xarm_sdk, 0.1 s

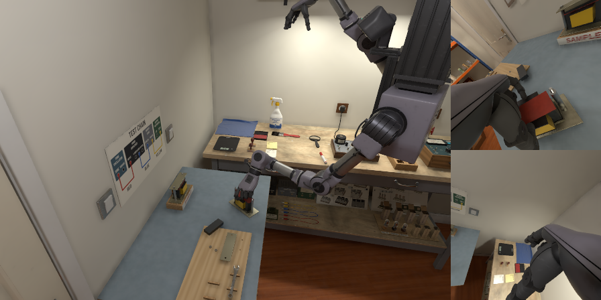R 555 -37 1727, 0 0 -100, 100 0 0, 96, tips 15 -12 123, 26 105 124, 5 106 125, -16 106 122, -40 102 103. L 518 390 965, 0 1 -100, 3 -100 -1, 31, tips 16 -15 109, 24 -78 110, 5 -43 74, -11 -40 65, -27 -37 59. Base. Camera -133 1225 1857, 59 -63 -50, -74 -67 -2
right.set_servo_cartesian([554.9, -36.8, 1726.6, 180.0, 0.0, 90.0])
right.set_gripper_position(850)
right.move_thumb(15.0, -12.0, 123.1)
right.move_index(25.9, 105.4, 124.4)
right.move_middle(5.0, 106.3, 125.3)
right.move_ring(-16.1, 106.2, 121.7)
right.move_little(-39.7, 102.0, 103.2)
left.set_servo_cartesian([517.8, 389.9, 964.7, -179.5, -0.3, 1.6])
left.set_gripper_position(274)
left.move_thumb(15.7, -14.6, 109.0)
left.move_index(23.7, -77.8, 110.3)
left.move_middle(5.0, -43.3, 74.0)
left.move_ring(-11.3, -40.2, 65.1)
left.move_little(-26.9, -37.1, 59.3)
base.move(0.0, 0.0, 0.0)

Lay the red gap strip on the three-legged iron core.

right.set_servo_cartesian([554.8, -36.9, 1726.5, 180.0, 0.0, 90.0])
left.set_servo_cartesian([517.7, 389.9, 969.7, -179.5, -0.1, 1.6])
left.set_gripper_position(308)
left.move_thumb(14.8, -11.6, 109.8)
left.move_index(23.6, -79.8, 111.4)
left.move_middle(5.0, -43.4, 73.7)
left.move_ring(-11.5, -40.0, 65.4)
left.move_little(-27.2, -37.1, 59.8)
base.move(-0.1, 0.2, 0.0)
